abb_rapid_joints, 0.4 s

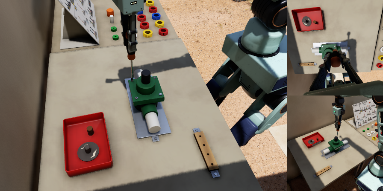R joints 11 20 0 94 1 67 -12, 506 -91 261, -1 1 -100, 2 -100 -1, 28. Torso joints 346. Base. Camera 726 516 717, -27 -62 -74, -92 40 1
MoveAbsJ [10.9,19.7,-0.2,93.7,0.6,67.3,-12.3], vmax, fine, tool0;
g_MoveTo 28.3;
Set_torso [346.3];
Set_base [0.0,0.0,0.0];

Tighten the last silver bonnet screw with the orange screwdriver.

MoveAbsJ [3.9,19.6,-8.9,94.6,3.2,66.6,37.5], vmax, fine, tool0;
g_MoveTo 0.0;
Set_base [0.1,0.0,0.0];
